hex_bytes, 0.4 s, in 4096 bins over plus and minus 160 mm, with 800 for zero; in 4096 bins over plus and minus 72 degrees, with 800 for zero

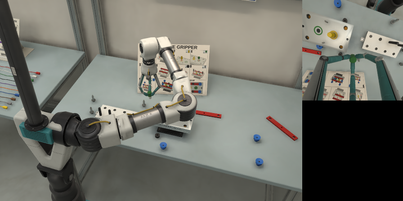R -32 1075 1206, -1 100 0, -85 -1 52, 18, tips 0 -15 198, 14 8 199, -14 8 199. Base. Camera 1246, -2 68 73, 100 2 0

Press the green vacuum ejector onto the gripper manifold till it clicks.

83C35F7B3800800800FAD800800800800800800800800800800800800
